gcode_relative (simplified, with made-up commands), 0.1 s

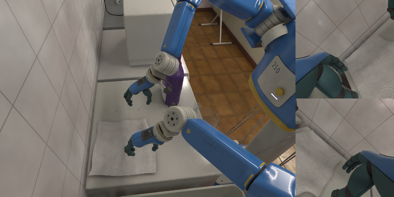R 638 -72 149, 0 0 -100, 100 -7 0, 60, tips 15 9 124, 21 84 126, 4 84 125. L 640 148 148, 0 0 -100, -100 0 0, 60, tips 15 -9 124, 21 -84 125, 4 -84 125. Base. Camera 653 447 763, -7 -66 -75, -99 10 0

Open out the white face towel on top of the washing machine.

T1 G91 G1 X2.7 Y0.2 Z-3.9 A0.0 B0.0 C0.0 S61.8
T1 M100 (thumb) 0.0 -2.5 0.0
T1 M100 (index) 0.1 2.1 0.1
T1 M100 (middle) 0.0 2.4 0.0
T2 G91 G1 X0.0 Y0.0 Z0.0 A0.0 B0.0 C-1.0 S59.8
